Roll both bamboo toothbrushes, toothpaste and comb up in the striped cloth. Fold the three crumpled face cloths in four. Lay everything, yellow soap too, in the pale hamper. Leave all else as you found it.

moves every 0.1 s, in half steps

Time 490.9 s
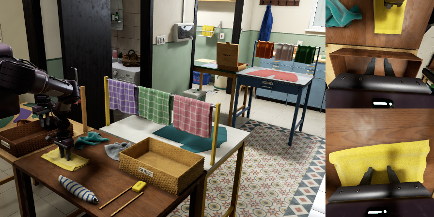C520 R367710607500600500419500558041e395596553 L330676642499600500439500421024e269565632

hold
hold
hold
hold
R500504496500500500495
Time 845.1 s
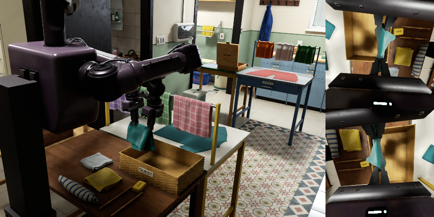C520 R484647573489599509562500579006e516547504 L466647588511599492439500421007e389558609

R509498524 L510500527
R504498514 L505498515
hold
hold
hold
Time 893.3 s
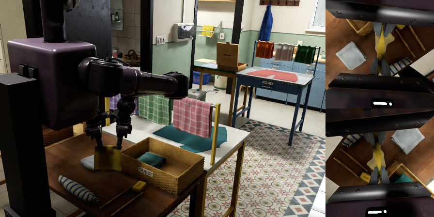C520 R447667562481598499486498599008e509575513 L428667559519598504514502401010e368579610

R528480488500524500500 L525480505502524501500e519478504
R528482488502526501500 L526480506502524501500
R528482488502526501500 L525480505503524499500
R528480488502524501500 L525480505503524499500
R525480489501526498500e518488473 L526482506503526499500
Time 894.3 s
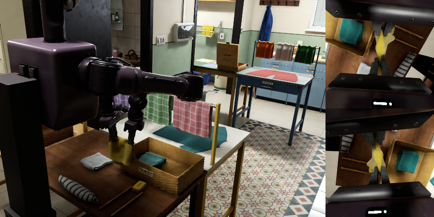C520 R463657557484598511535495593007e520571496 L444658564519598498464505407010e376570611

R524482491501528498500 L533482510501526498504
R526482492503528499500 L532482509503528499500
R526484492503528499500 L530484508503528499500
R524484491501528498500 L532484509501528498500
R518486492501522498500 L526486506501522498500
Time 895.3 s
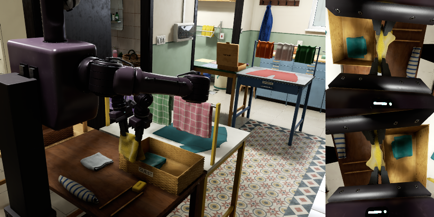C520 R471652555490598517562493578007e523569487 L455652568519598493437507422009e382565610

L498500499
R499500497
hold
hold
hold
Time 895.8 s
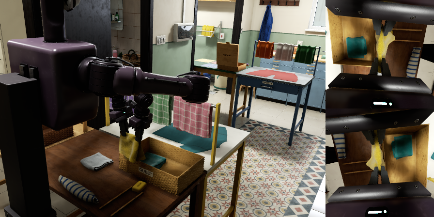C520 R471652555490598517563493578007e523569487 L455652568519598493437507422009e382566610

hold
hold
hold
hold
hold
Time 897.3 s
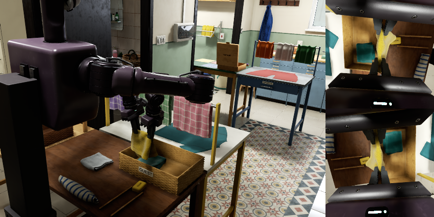C520 R486650558494597523562486577007e525566479 L470650571523597499438513422009e392563607

R538492506505500496500 L537492508506500494500
R537492508505500496500 L539492509505500496500
R539494509506500497500 L539492509505500496500
R539496509507500495500 L539494509506500494500
R539496509506500494500 L541496510508500493500
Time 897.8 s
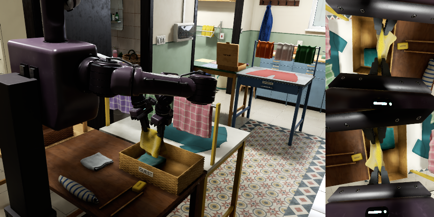C520 R498648561497596527561480577007e526565474 L482648574527596503439520423009e399563604

R540496511506500494500e501492494 L540498511507500495500
R540496511508500493500 L540498511506500494500
R541496510508500493500 L540498511507500492500
R540498511506500494500 L538496510508500493500
R540496511506502494500 L539496509507500495500
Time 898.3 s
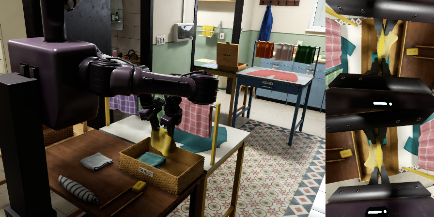C520 R510648564502594533560473576007e526564471 L494648577532594510440528425009e406562599

R541496510507502495500 L541496510506500494500
R541496510508500493500 L540498511506500494500
R534498513507500492500 L534498513506500494500
R530500515506500494500 L530500515506500494500e523496481
R528500516505500496500 L529500517506500494500
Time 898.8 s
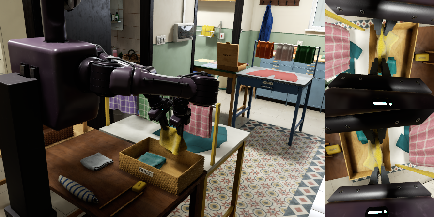C520 R521648567506592538558465573007e526565469 L505648580536592514442534426009e413562594

R529500517507500495500 L528500516507500495500
R529500517507500495500 L529500514506500494500
R530502515506500494500 L529500514506500494500
R530500515506500494500e500496512 L529500514506500494500
R527500513505500496500 L526500515505500496500
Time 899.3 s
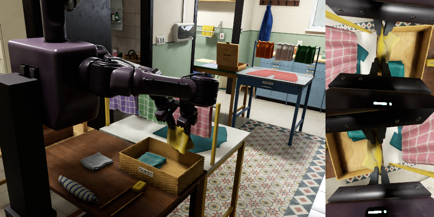C520 R531649572510590543557459572007e526565470 L514649585540590519443541429009e417563590

R514498508504500498500 L516500509504500498500
hold
hold
R496496500
hold
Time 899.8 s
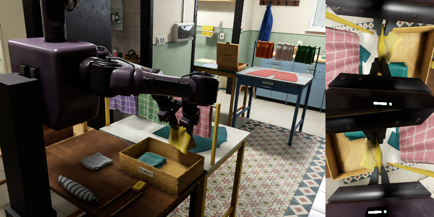C520 R533649573511589544556458571007e526565470 L517649586541589521443542429009e419563588

hold
R497498501 L495498501
R496498502 L493498500
L493496500
hold
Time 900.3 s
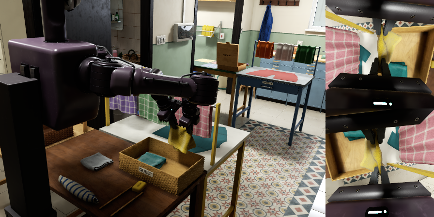C520 R533649574511589544556458571007e526565471 L516649586541589521444542429009e418563589

hold
hold
hold
hold
hold
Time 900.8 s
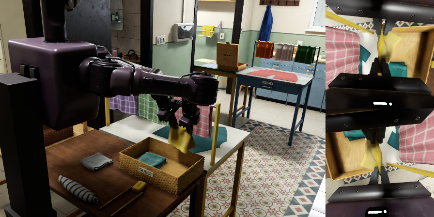C520 R533649574511589544556458571007e526565471 L516649586541589521444542429009e418563589

hold
hold
hold
hold
hold
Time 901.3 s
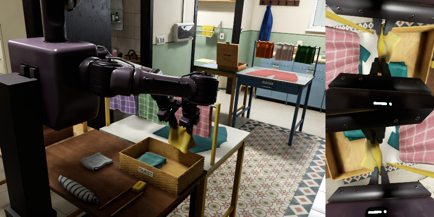C520 R533649574511589544556458571007e526565471 L516649586541589521444542429009e418563589

R494506494 L494508494
R492516491 L493518489
R491520488 L494520487
R493518489 L493518489
R495510493
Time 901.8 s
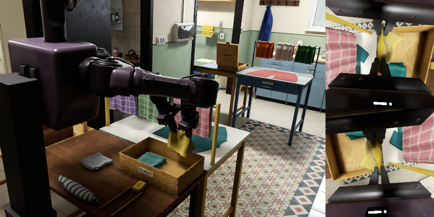C520 R532653571511589544556458571007e526566469 L516653584541589521443542429009e419566588

L495502497
R496498500
hold
hold
R496504500e500508507 L497502501e506506494
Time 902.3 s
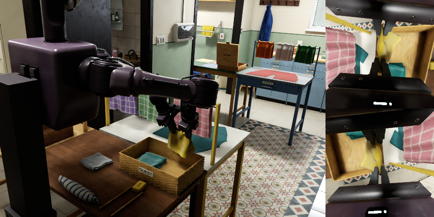C520 R531654571511589544556458571007e526567469 L515654584541589521444542429009e419566588

R497516501e500520507 L497516501e503520495
R498530499e500534507 L496532500e503536495
R498542499e499544506 L496544500e503546495
R496546500e498546508 L497546498e504546493
R497536501e499536509 L498536499e504538493
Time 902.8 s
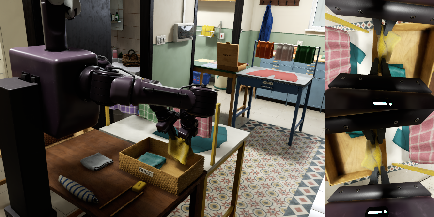C520 R531662571511589544556458571007e525576469 L515662584541589521444542429009e419575588

R498528499e500534507 L496530500e505534496
R497536498e500542504 L496536500e505542496
R497542498e499546506 L496540500e503546495
R496534500e499538506 L498534499e503540495
R497526501e500532507 L497528501e505534496
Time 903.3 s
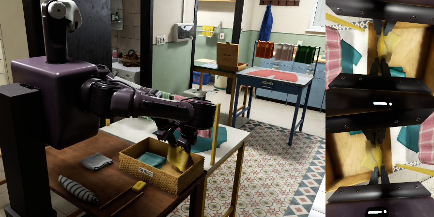C520 R531674571511589544556458571007e526586469 L516674584541589521444542429009e419585587

R497532501e501538505 L496532500e504538498
R497532498e500542504 L496530500e502540497
R497520498e501532503 L497520498e502530497
Re500516504
hold
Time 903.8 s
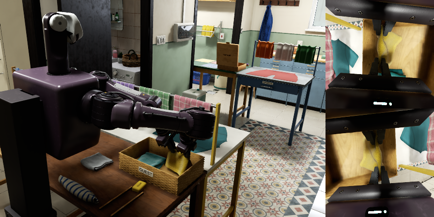C520 R531681571511589544556458571007e526594469 L515681584541589521443542429009e419593588

hold
hold
hold
R501502505 L501502505
R506506510 L506504510
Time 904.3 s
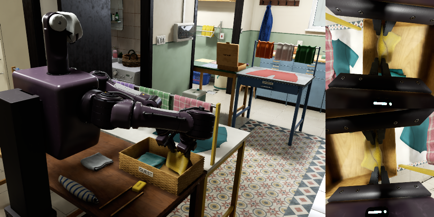C520 R532681571511589544556458571007e526594469 L516681584541589521444542429009e419593588

R506506513 L506504513
R507504511 L506504513
R507504511 L507504511
R506506510 L506504510
R503508506 L500508507
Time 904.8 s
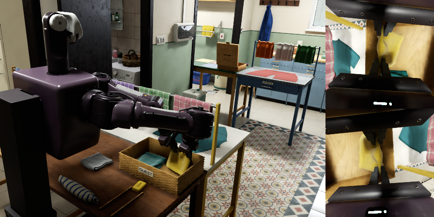C520 R534683575511589544556458571007e525595473 L519683588541589521443542429009e421594585

R499512502 L496514502
R497514501 L497514498
R497512498 L497512498
R493506492 L492506493
R487498486 L486498487
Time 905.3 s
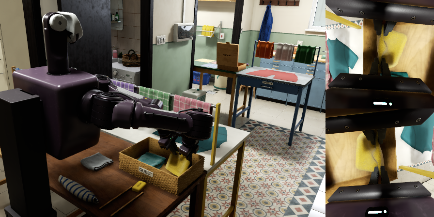C520 R534686575511589544556458571007e525596473 L518686587541589521443542429009e421596585

R486494485 L484494484
R485494486 L484496484
R486496485 L485496486
R486496485 L485496486
R487498486 L486498487
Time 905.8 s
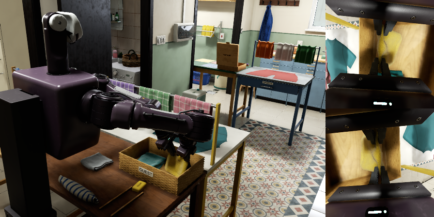C520 R531686570511589544556458571007e525596469 L515685583541589521444542429009e419596587

R486498487 L486498487
R486498487500500500500 L486498485
R487498486 L487498486498500499500
R487500486497500501500 L486498487497500501500
R486500487 L486500487
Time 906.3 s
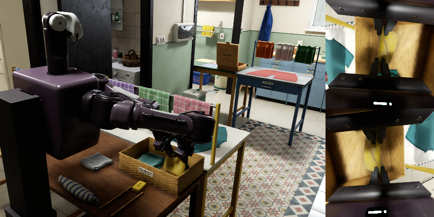C520 R528686567510589544557459571007e525596466 L512685580540589520443541429009e417596589

R486498487 L487500486
R488498488 L486500487
R492498493 L491498492
R495498497
hold
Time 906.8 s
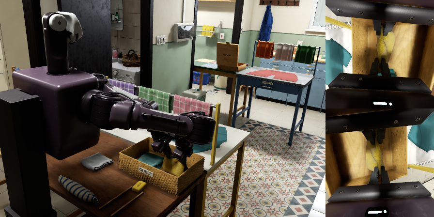C520 R526686565510590543557459571007e525596465 L510686577540589520443541429009e417596589

hold
R492500493499500502500 L491500495497498501500
R487500486496500502500 L486500487496498502500e505498496
R486498485496500502500 L484500484495500504500
R486498485496500502500e501492505 L486498485495500504500
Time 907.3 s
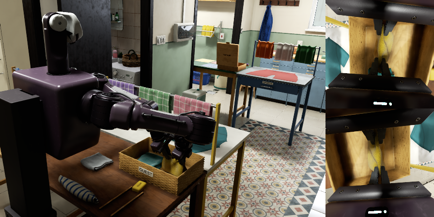C520 R525686562508591541558462572007e525596464 L508686575538591517443538427009e417596589

R486500485495500504500 L486500485495500504500
R487500486495500504500 L485500486495500504500
R486500485495500504500 L485500486495500504500
R486500485495500504500 L486500485495500504500
R487504486494500503500 L486504485495500504500
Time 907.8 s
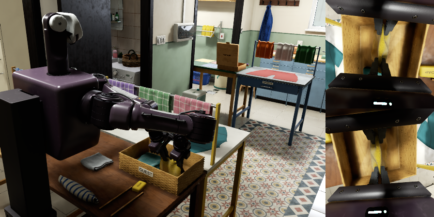C520 R522687559505593538559467574007e525594463 L506687572535593514442533426009e416596590

R488508488493500505500 L487508486493500505500
R488510488493500505500 L488510488492500507500
R488510488493500505500 L489510491493500505500
R488510488492500507500 L488510488493500505500
R488510488492500507500 L488510488493500505500
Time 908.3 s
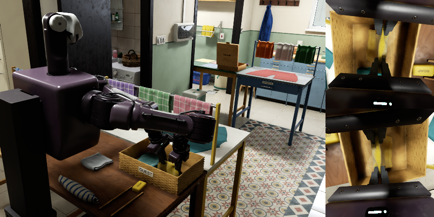C520 R519690555500595531560476576007e525595465 L503690568530595507440524424009e416599589

R488508488493500505500 L488510488492500507504
R489510487493500505500 L488510488492500507500
R490512490493500508500 L488510488494500506500
R489512491493500508500 L490510490494500506500
R489512491493500505500 L491512492493500505500
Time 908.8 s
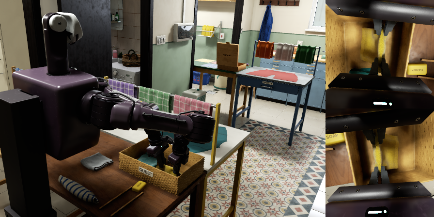C520 R516693552494597524562484577007e525596467 L501693565524597501439516422009e417601588

R492512491493500505500 L489512491493500505500
R492512491492500507500 L489514491493500505500
R490512490492500507500 L490514490492500507500
R490514490493500505500 L490512490492500507500
R490514490493500505500 L490510490493500505500
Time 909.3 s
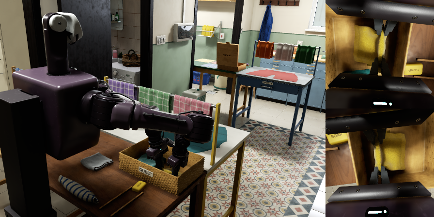C520 R515697550490598518562492578007e525598470 L499697563519598494438508422008e418603586

R491512492493500505500 L491512492493500505500
R490510494493500505500 L490512494493500505500
R492512493492500507500 L491512492494500506500
R492512493492500507500 L491512492494500506500
R492510493494500506500 L492512493492500507500
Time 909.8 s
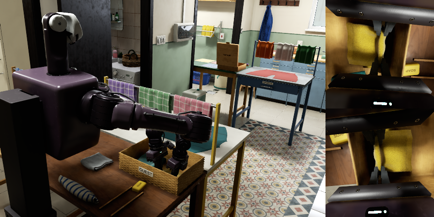C520 R513701548484598510562502578007e524599474 L497701561514598488438499421008e419606583

R493510492494500506500 L492510493493500505500
R494506494 L493504496496500502500
L494500499
L496498500
hold
R498496499 L497496501
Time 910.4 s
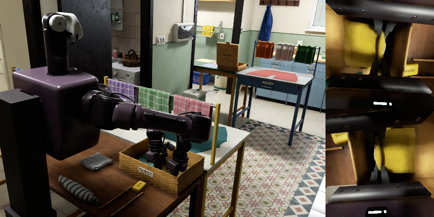C520 R512703547481598508562505578007e524600475 L496703560512598484438495421008e420607582

R499486502498500499500 L499486502
R501476503 L499476502
R500472504 L498472503e506478501
R500470504 L500472504500502500500e507478500
R500470504 L500470504
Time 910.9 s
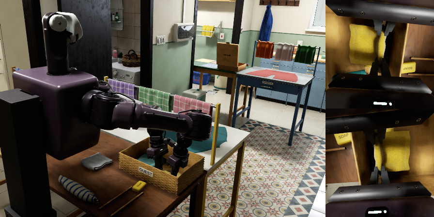C520 R513697548482598508562505578007e525598475 L497697561512598484438495422008e420603583

R501472503 L499472502
R501470503497500501500 L501470503497500501500
R499468502496500502500 L499468502496500502500
R501468503496500502500 L498468503495500504500
R501466503496500502500 L498468503
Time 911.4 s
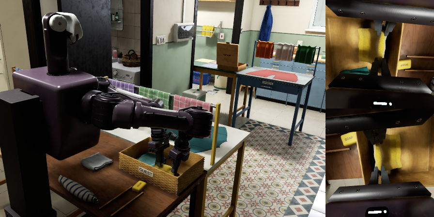C520 R514689549481598506562507578007e525595476 L498689562510598482438492422008e421599584

R499466502495500504500e500482516 L497468501496500502500
R498468503e501480519 L497468501495500504500
R498468503496500502500e501478519 L499466502
R499468502495500504500e499474518 L499468502496500502500
R500468500496500502500e500474516 L496468502496500502500
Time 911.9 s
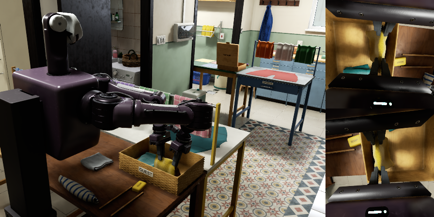C520 R515680550478597503562512578007e525589478 L499680563508597479438488422008e422594584

R497470501496500502500e498478515 L496470502496500502500
R497472501496500502500e498480515 L496472500496500502500e509476492
R499470502496500502500e499480513 L497470501496500502500e510472490
R497470501e497480512 L497470501e509478492
R497470501496500502500e497480512 L497472501498500503500e509480489
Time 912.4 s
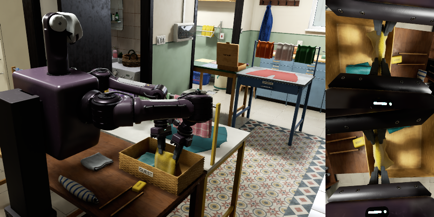C520 R515673551476597500562515577007e525583480 L499673563506597476438485423008e423588584

R497470501e495480513 L497470501496500502500e511478485
R498472499496500502500e497482512 L497470501e507480488
R497482501e498484511 L496482500
L494498499499500502500
L496498500
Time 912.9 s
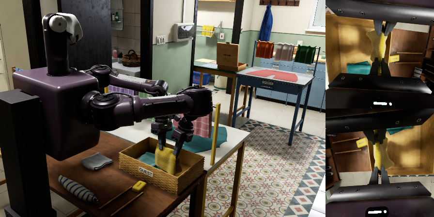C520 R515668551475597498561518577007e525578481 L499668564504597475439482423008e423584583

hold
hold
R497498498
hold
R497498498 L494500499
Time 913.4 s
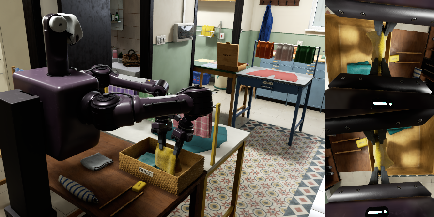C520 R515667551475597498561518577007e525578481 L499667564504597475439482423008e423584583

hold
L494498499
hold
R497498498
R497504498 L494502499
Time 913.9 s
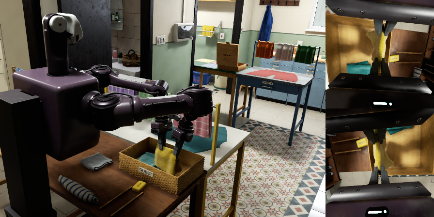C520 R515667551474597498561518577007e525578481 L499667564504597475439482423008e423584583

R497516498e500520507 L494516499e504514493
R498532499e499538506 L496534500e504532493
R498544499e499546506 L497544498e505546491
R497546501e499548506 L498544499e504550493
R496540500e499544506 L496540500e504546493
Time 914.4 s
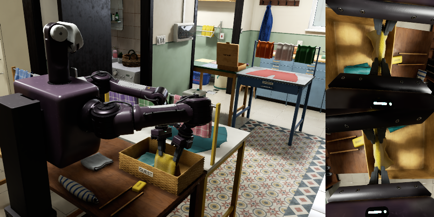C520 R515676551474597498561518577007e525588481 L499676564504597475439482423008e423593583

R497528498e499534506 L494528499e506534494
R497510498e500516504 L494512499
hold
hold
hold
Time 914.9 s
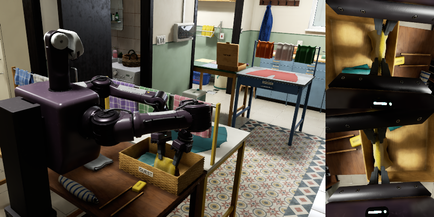C520 R515681550475597498561517577007e525592481 L499681564504597475439482423008e423598583

hold
hold
hold
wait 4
R493500496 L492500493
R488502488e499496502 L488500488
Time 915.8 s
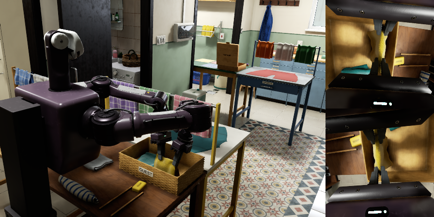C520 R515681550474597498561518577007e525592481 L499681563504597475439482423008e423598584

R486502485e501492498 L485502486e495494504
R487502486e500492500 L484502484e495492504
R486502487499500502500 L485502486497500501500
R486502487 L486502487
R486502487497500501500 L486504485
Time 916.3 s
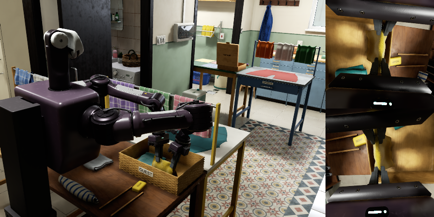C520 R512683546474597498561518577007e525591478 L496682559504596474439482423008e421597586

R488502488 L487504486499500502500
R491508492 L491506492
R496514495 L495512497
R497516498 L496516500
R497514501 L497514501
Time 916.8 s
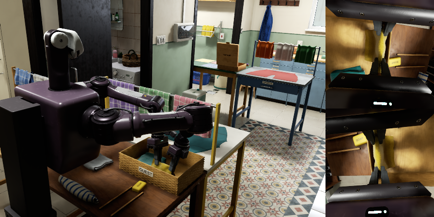C520 R511686545474596497561519577007e525592477 L495686558503596473439481423008e421599586

R501506505 L500508504501500498500
R506500510 L504500509
R507496511503500499500 L506496513501500498500
R507496511 L506496513
R507496511501500498500 L507498511501500498500
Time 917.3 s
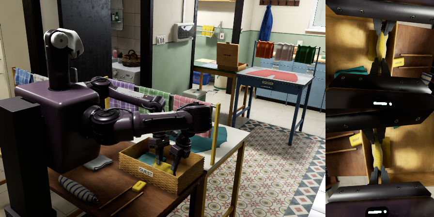C520 R513686548474597498561518577007e525593479 L497686561504597474439482423008e422599585

R506498513501500498500 L507498511503500499500
R506498513501500498500 L505496512503500499500
R507498511501500498500 L505496512502500497500
R507496511504500498500 L506498513502500497500
R506498513504500498500 L508498514504500498500
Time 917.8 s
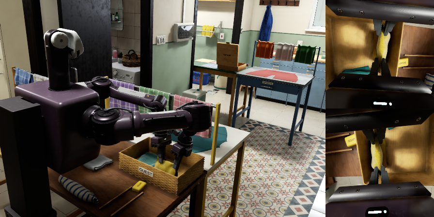C520 R516686552476597501562515577007e525593482 L500686565506597477438485423008e423599584

R508498514504500498500 L507498511504500498500
R510498515504500498500 L506498513504500498500
R510498515503500495500 L507498516504500498500
R508498514503500495500 L508498514505500496500
R508498514504500498500 L506498513505500496500
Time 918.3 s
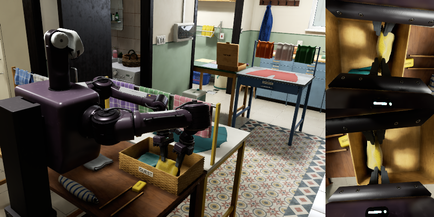C520 R519686556479598504562510578007e524593484 L503686568509598480438490422008e424598582

R507498511504500498500 L506498513
R503498506 L503498506502500497500
hold
hold
L496498500
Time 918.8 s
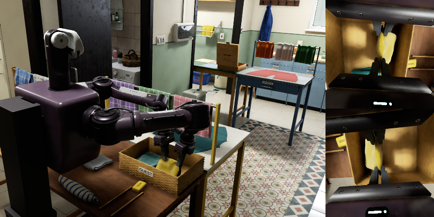C520 R520686557480598505562509578007e524593484 L504686570510598482438492422008e424598582

hold
hold
R500492500 L497494501
R501488503 L498490503500500500500
R500486504503500499500 L498486503
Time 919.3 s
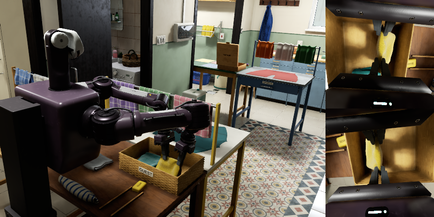C520 R521685558480598505562509578007e524592484 L505685570510598481438491422008e425598581

R501486503 L500486504
R501486503 L500486504500500500500
R501486503 L498488503
R501488505501500498500 L500490504
R503490506504500498500 L500492504504500498500
